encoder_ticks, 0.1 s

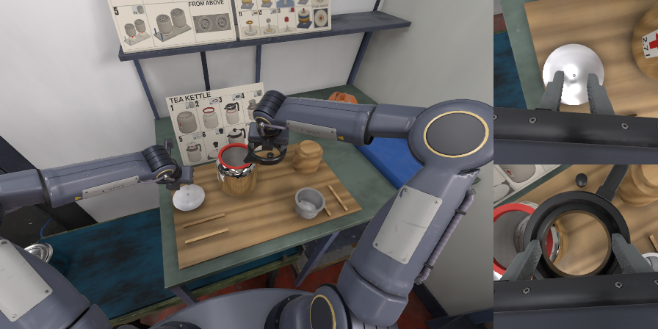R joints 14 30 41 95 118 -62 66, 548 -174 237, 41 -12 -90, -30 -96 0, 89. L joints 25 46 52 105 98 -53 58, 537 124 128, 42 -6 -91, -16 -99 0, 29. Torso joints 587. Base. Head -10 48. Camera 51 -15 719, 66 -12 -74, -18 -98 0
2203,2385,2514,3134,3386,1338,2796,89,2332,2566,2642,3248,3162,1444,2707,29,587,0,0,2048,1930,2591

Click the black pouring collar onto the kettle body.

2100,2450,2477,3061,3360,1258,2927,100,2332,2566,2642,3248,3162,1444,2707,29,587,0,0,2048,1929,2591
